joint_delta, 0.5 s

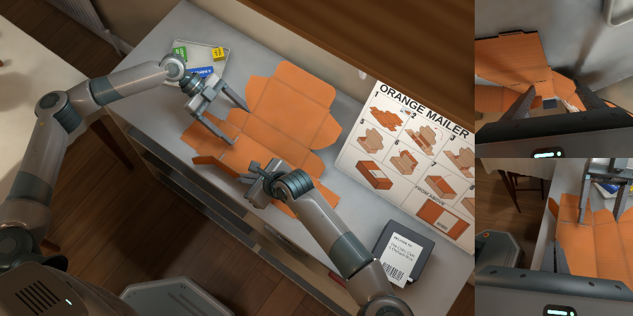R joints 86 38 -89 109 -78 52 -24, 568 0 38, -1 64 -77, 100 0 -1, 3. L joints 71 41 -70 82 119 -62 -60, 697 105 27, 3 -81 -59, 100 4 1, 98. Torso joints 551. Base. Camera 263 -349 1263, 26 30 -92, 60 -80 -9

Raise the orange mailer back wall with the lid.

R498496502495503502484497 L500494500493505489493428 B500500500
